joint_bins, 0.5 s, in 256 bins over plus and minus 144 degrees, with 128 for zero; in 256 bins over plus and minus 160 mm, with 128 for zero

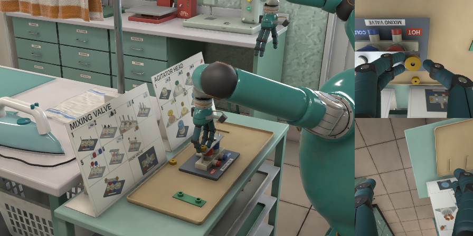R joints -39 147 70 78 127 -99 -57, 453 -273 323, 0 0 -100, 0 100 0, 126, tips 0 -75 146, 12 74 147, -12 74 147. L joints 119 80 -109 118 -73 69 150, 407 255 106, 0 -2 -100, -9 100 -2, 30, tips 0 24 145, 12 -23 146, -12 -23 146. Torso joints 472. Base. Camera -342 1385 798, 55 -73 -40, -80 -61 0

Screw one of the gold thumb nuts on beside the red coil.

128 128 128 128 128 128 128 255 128 128 128 128 128 128 128 128 128 129 128 128 128 129 128 113 39 128 124 128 128 132 128 128 132 128 127 128 128 128
